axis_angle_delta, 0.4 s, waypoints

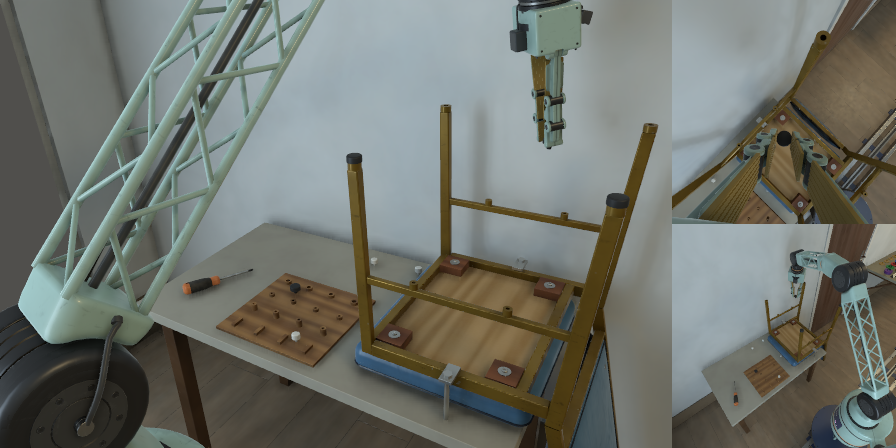R 468 -837 466, -3 -15 -99, -98 19 0, 25. Base. Camera -447 -189 803, 87 -20 -44, -25 -97 -6

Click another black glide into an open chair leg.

position: -4.6 -12.6 5.7; rotation: -0.20 0.02 0.98 18.1; gripper: 0.0
base: 0.0 0.0 0.0
